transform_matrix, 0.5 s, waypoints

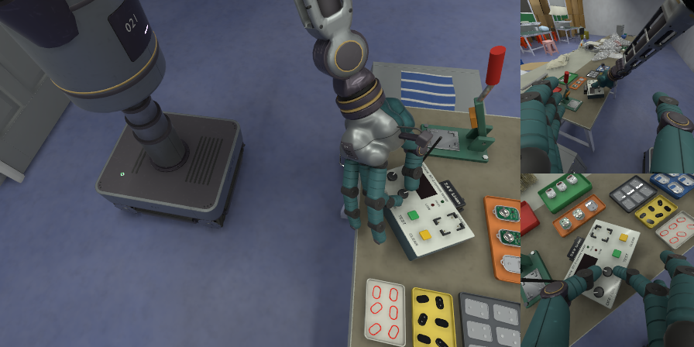R 924 -324 79, 55 -30 -78, -59 -80 -11, 23, tips 0 -27 231, 37 125 232, 0 25 234, -37 125 232. L 714 83 418, 32 -90 -29, -94 -34 3, 202, tips 0 120 232, 37 -117 234, 0 -117 234, -37 -117 234. Camera 714 -661 716, -17 45 -88, 98 21 -8
right matrix: 0.588 -0.593 0.550 0.924 -0.524 -0.797 -0.300 -0.324 0.617 -0.112 -0.779 0.079; gripper: 0.023; thumb: 0.000 -0.027 0.231; index: 0.037 0.125 0.232; middle: 0.000 0.025 0.234; ring: -0.037 0.125 0.232
left matrix: 0.128 -0.939 0.318 0.714 -0.265 -0.342 -0.902 0.083 0.956 0.031 -0.293 0.418; gripper: 0.202; thumb: 0.000 0.120 0.232; index: 0.037 -0.117 0.234; middle: 0.000 -0.117 0.234; ring: -0.037 -0.117 0.234

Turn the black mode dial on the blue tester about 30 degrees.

right matrix: 0.587 -0.593 0.551 0.886 -0.524 -0.797 -0.300 -0.315 0.617 -0.112 -0.779 0.123; gripper: 0.044; thumb: 0.000 -0.039 0.231; index: 0.037 0.155 0.214; middle: 0.000 0.037 0.234; ring: -0.037 0.155 0.214
left matrix: 0.127 -0.939 0.319 0.714 -0.265 -0.342 -0.901 0.084 0.956 0.030 -0.292 0.418
